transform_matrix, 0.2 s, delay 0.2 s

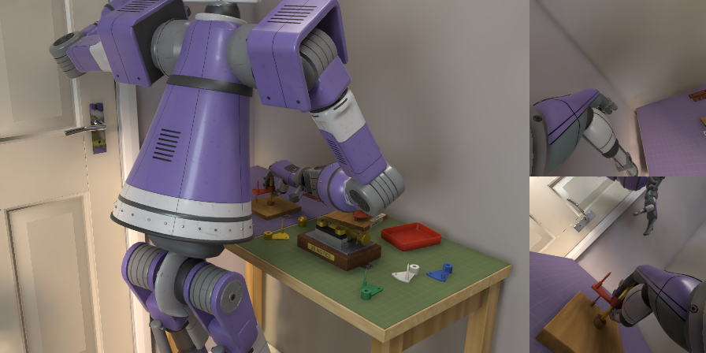R 414 119 856, 31 58 -75, 16 75 65, 3, tips 14 34 124, 24 56 125, 6 49 124, -10 41 60. L 424 400 1179, 0 0 -100, -100 0 0, 96, tips 15 12 123, 21 -106 124, 4 -106 125, -13 -107 122. Base. Camera -916 -731 1420, 79 52 -32, 55 -83 1
right matrix: -0.937 0.158 0.312 0.414 0.320 0.746 0.584 0.119 -0.140 0.647 -0.749 0.856; gripper: 0.003; thumb: 0.014 0.034 0.124; index: 0.024 0.056 0.125; middle: 0.006 0.049 0.124; ring: -0.010 0.041 0.060
left matrix: 0.000 -1.000 0.001 0.424 -1.000 0.000 0.000 0.400 0.000 -0.001 -1.000 1.179; gripper: 0.096; thumb: 0.015 0.012 0.123; index: 0.021 -0.106 0.124; middle: 0.004 -0.106 0.125; ring: -0.013 -0.107 0.122
base: 0.000 0.000 0.000

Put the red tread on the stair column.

right matrix: -0.806 0.372 0.461 0.413 0.578 0.665 0.473 0.115 -0.130 0.647 -0.751 0.861; gripper: 0.000; thumb: 0.015 0.038 0.123; index: 0.023 0.054 0.125; middle: 0.006 0.049 0.125
left matrix: 0.000 -1.000 0.000 0.423 -1.000 0.000 0.000 0.399 0.000 0.000 -1.000 1.178
